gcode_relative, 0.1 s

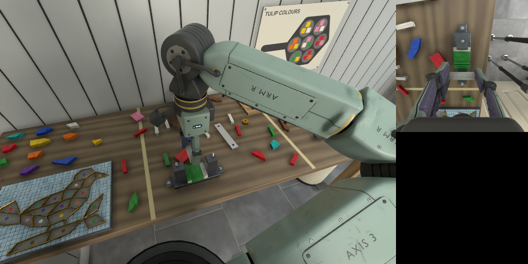R 517 -99 128, 0 0 -100, -100 0 0, 49. Base. Camera 234 -24 487, 67 -21 -71, -30 -95 0

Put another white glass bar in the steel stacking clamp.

G91 G1 X0.2 Y-0.7 Z-10.4 A0.0 B0.0 C0.0 S43.2
